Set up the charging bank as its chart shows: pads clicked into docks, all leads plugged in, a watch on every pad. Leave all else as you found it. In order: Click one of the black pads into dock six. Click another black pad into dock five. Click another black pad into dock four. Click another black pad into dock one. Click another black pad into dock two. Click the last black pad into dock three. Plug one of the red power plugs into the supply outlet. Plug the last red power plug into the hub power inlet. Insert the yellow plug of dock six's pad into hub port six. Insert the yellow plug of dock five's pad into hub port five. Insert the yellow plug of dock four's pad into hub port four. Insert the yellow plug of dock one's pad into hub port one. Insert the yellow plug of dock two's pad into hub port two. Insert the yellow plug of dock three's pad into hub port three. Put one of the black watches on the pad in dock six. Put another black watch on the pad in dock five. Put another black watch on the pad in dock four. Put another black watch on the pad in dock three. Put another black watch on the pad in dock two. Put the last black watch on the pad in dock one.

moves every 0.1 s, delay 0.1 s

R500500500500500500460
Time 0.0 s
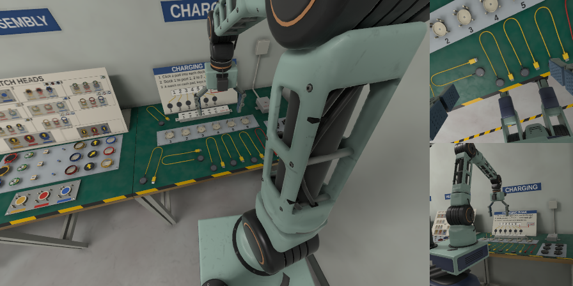C553 R506605365500600499599500511138e523503285

R505505497500499500460
R513514493500498500460
R523523489500496500460
R529528487500495500460
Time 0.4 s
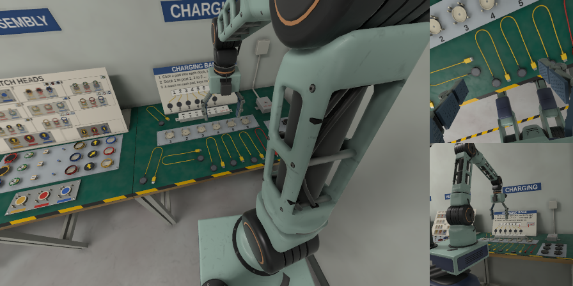C553 R509609363500600499599500513106e524503285

R531531485500495500460
R531532485500495500461
R532533484500495500500
R533533484501495499500
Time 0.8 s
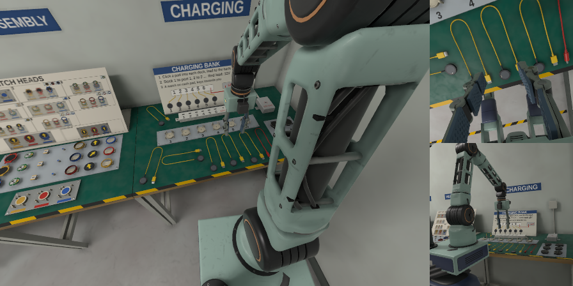C553 R523623356499600499598501521048e527503285

R533533484501495499500
R532533484500494500500
R532533485500494500500
R531530485500495499500
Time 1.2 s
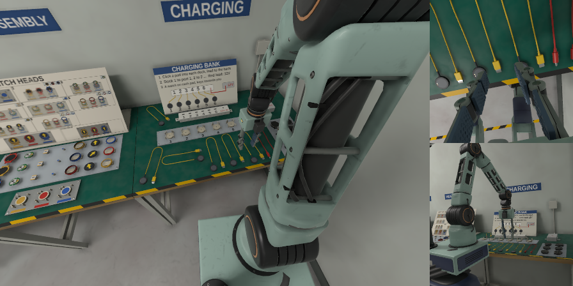C553 R537638349499600500596501529046e529504289

R526525487500496499500
R518519491
R511512494500498499500
hold
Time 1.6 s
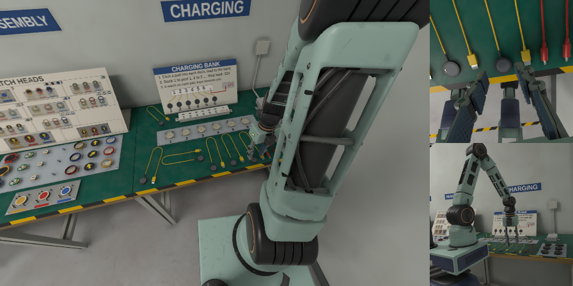C553 R547649344499600500594501534046e533506295

hold
hold
hold
R500509502500502500497
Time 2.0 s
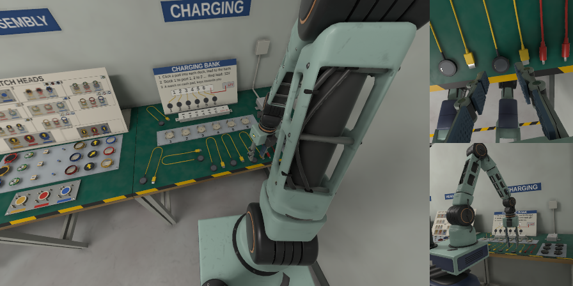C553 R548649344500600500594500535046e534507296

R499518503500503500500
R499519503
R499514501
R500511500
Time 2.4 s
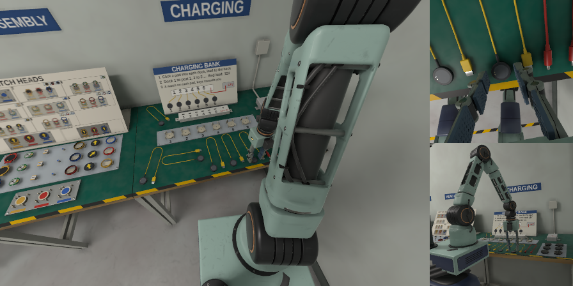C553 R547655345500600500595500532043e534509302

R500509500
R500507500
R500506500
R500506500
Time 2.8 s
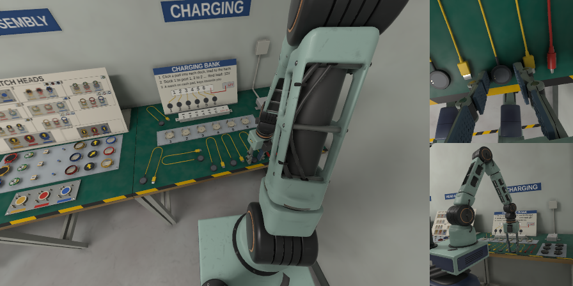C553 R547658345500600500595500532043e535511305

hold
hold
R500501500
R501497499500500500490
R500497499500500500485
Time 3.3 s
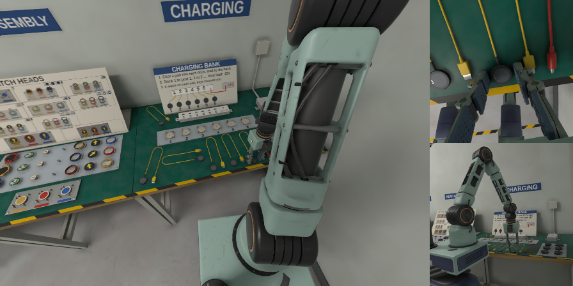C553 R547658345500600500595500532043e535511305

hold
hold
hold
R500499500500500500494
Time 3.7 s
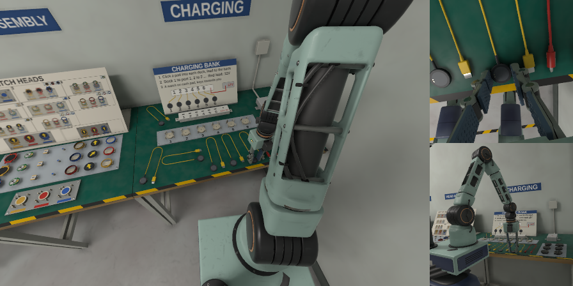C553 R547657345500600500595500532032e535511304

hold
hold
hold
R500486502
R500474507
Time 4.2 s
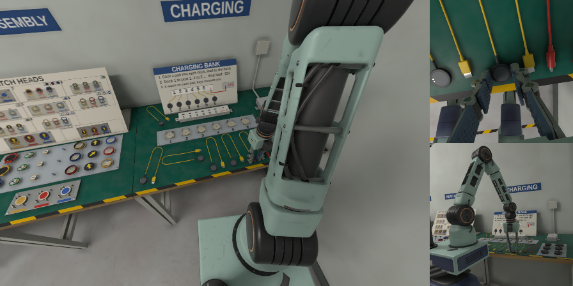C553 R547657345500600500595500532032e535511304

R499474522500501500500
R498484538500502500500
R498493550500502500500
R498499552500502500500
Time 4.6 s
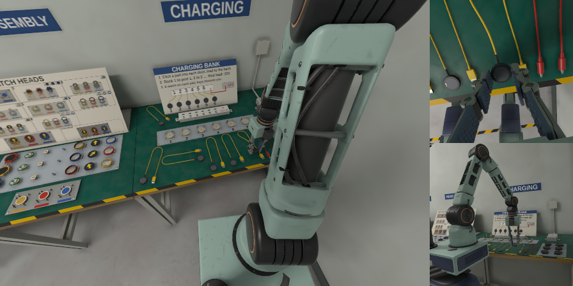C553 R547647354500600500595500531032e533509301

R497501554501502500500
R497501553501502500500
R497501554501502500500
R497501554501502500500
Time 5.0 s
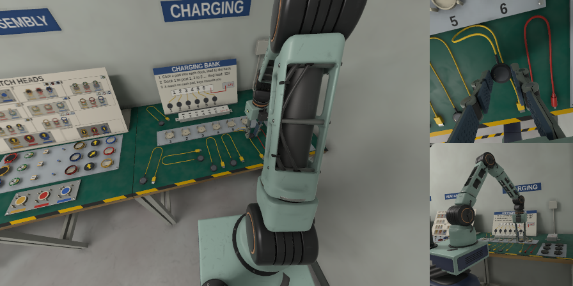C553 R546647377500600499596500528032e532518315

R497501551
R498501548502501500500e496527526
R499501539502502500500
R498501528
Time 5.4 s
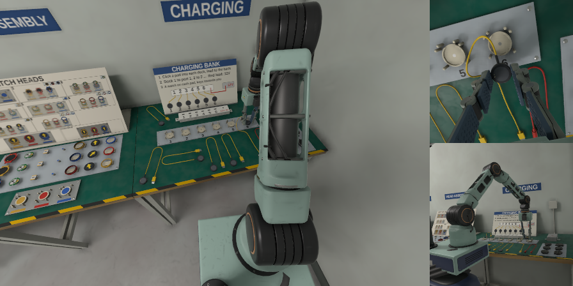C553 R545648400500600499597500526032e531530328

R500500514
hold
hold
hold
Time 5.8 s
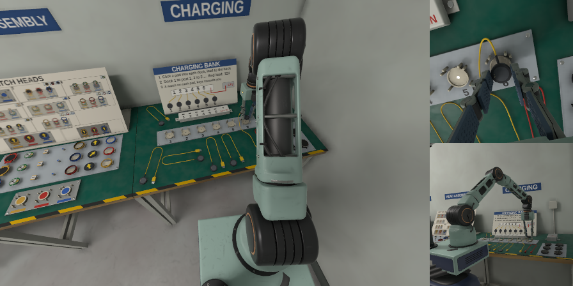C553 R544648407500600500597500525032e531535332

hold
R500500500
hold
hold
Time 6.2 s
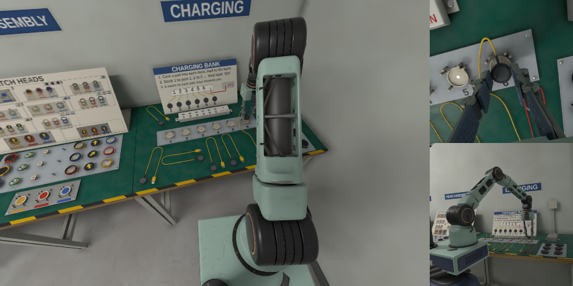C553 R544648407500600500597500525032e531535332

hold
hold
hold
hold
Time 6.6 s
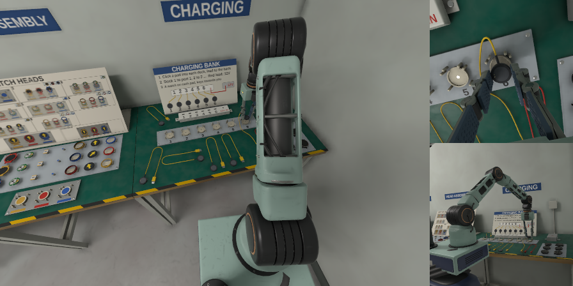C553 R544648407500600500597500525032e531535332

hold
R500507501
R499513501500501500500
R499515501
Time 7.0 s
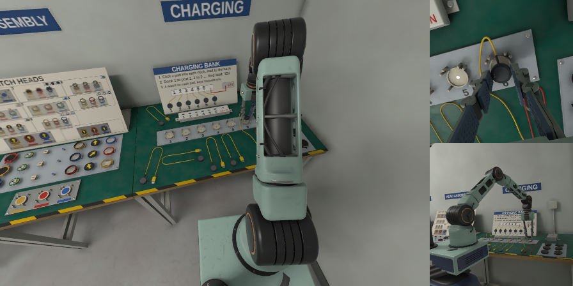C553 R544649408500600500597500525032e531535333

R500511500
R500509499
R500509499
R500510498
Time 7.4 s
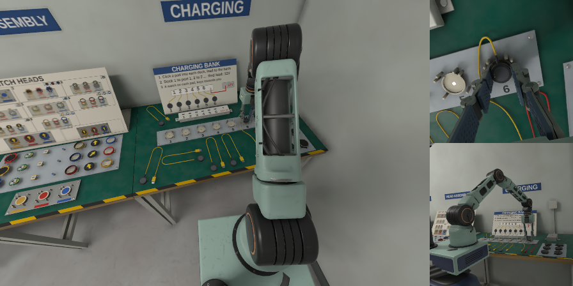C553 R544654408500600500597500524032e531538334

R500512498
R500512498
hold
hold
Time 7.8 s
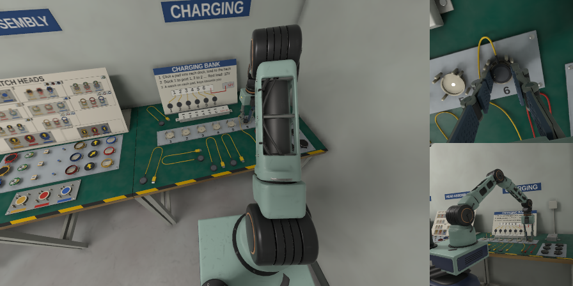C553 R544655408499600501597500524032e531538335

hold
hold
hold
hold
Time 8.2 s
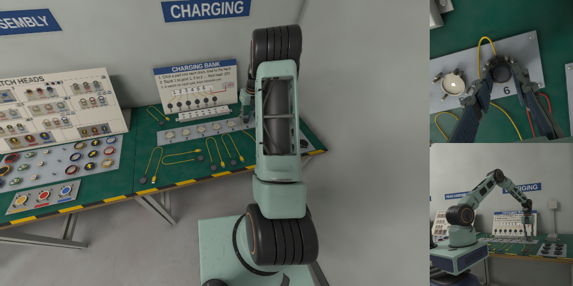C553 R544655408499600501597500524032e531538335

hold
hold
hold
hold
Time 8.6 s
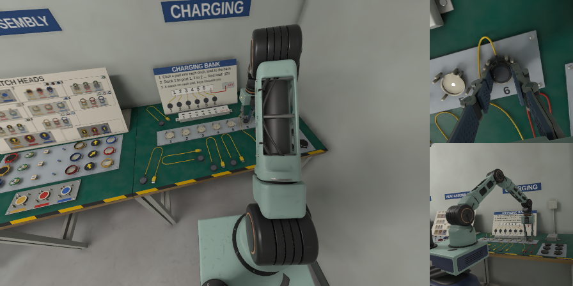C553 R544655408499600501597500524032e531538335

hold
hold
R500506499
R500502500499500500510
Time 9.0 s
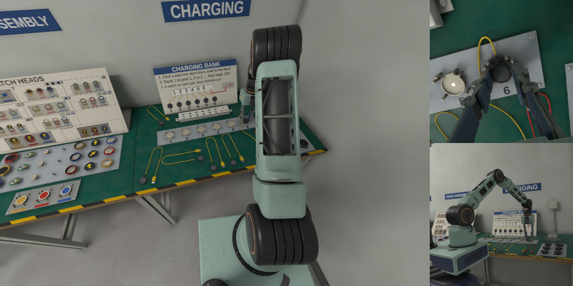C553 R544655408499600501597500524032e531538335

R500501500499500500507
hold
hold
R499500500
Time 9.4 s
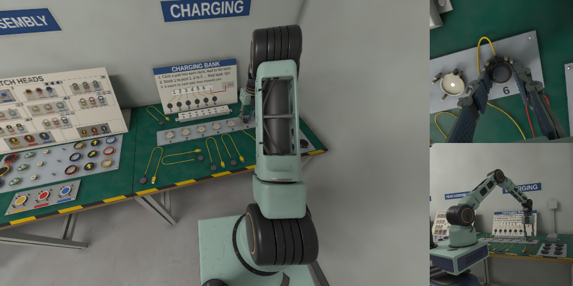C553 R544655408499600500597501524039e531538335

R500496500
R500492501500500500474
R500493501
hold
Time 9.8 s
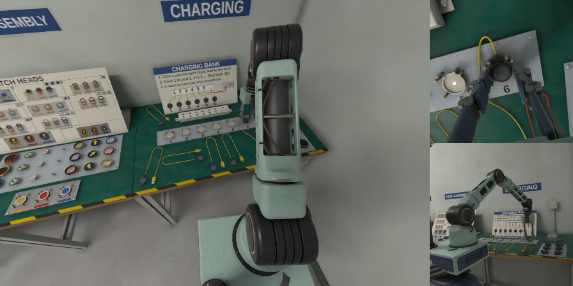C553 R544653408499600500597501524034e531537334

hold
hold
R500503500
R500506500
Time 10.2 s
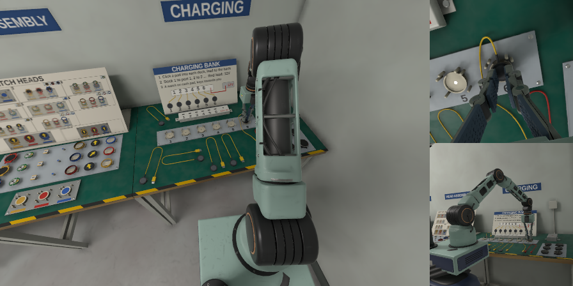C553 R544652408499600500597501524013e531537334

R500508499
R500508499
R500510498
R500513497
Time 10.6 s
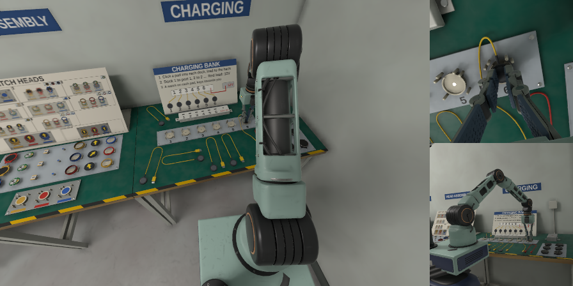C553 R544654408499600501597500524013e531538335

hold
hold
R500505499
R500494500
